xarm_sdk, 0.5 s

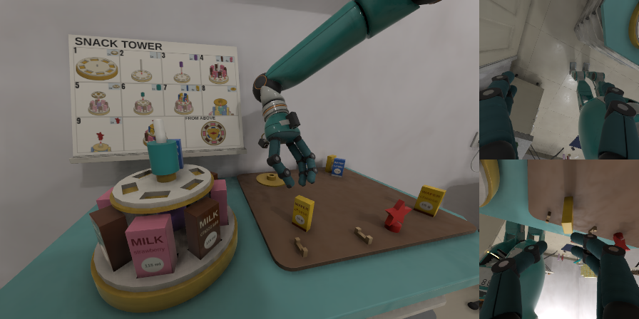R 366 -326 125, -59 14 -79, -5 -99 -14, 35, tips 0 -27 146, 12 25 147, -12 26 147. L 312 325 323, 0 0 -100, 0 -100 0, 126, tips 0 75 145, 12 -74 147, -12 -74 147. Base. Head -35 18. Camera 184 -53 265, 78 -54 -31, -57 -82 0
right.set_servo_cartesian([365.5, -326.4, 125.2, -170.2, 36.3, 3.0])
right.set_gripper_position(237)
right.move_thumb(0.0, -26.8, 145.6)
right.move_index(11.5, 25.1, 147.2)
right.move_middle(-11.5, 25.8, 146.8)
left.set_servo_cartesian([311.8, 325.1, 322.7, 179.9, -0.2, 0.1])
left.set_gripper_position(850)
left.move_thumb(0.0, 75.1, 145.4)
left.move_index(11.5, -74.1, 146.5)
left.move_middle(-11.5, -74.1, 146.5)
base.move(0.0, 0.0, 0.0)
head.move(-34.8, 18.0)

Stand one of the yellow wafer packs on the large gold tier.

right.set_servo_cartesian([354.4, -339.8, 116.1, -168.0, 38.1, 6.3])
right.set_gripper_position(235)
right.move_thumb(0.0, -26.8, 145.7)
right.move_index(11.5, 24.9, 146.4)
right.move_middle(-11.5, 25.0, 146.1)
left.set_servo_cartesian([312.0, 325.3, 322.3, 179.9, -0.1, 0.1])
base.move(-0.1, 0.0, 0.0)
head.move(-34.7, 18.0)
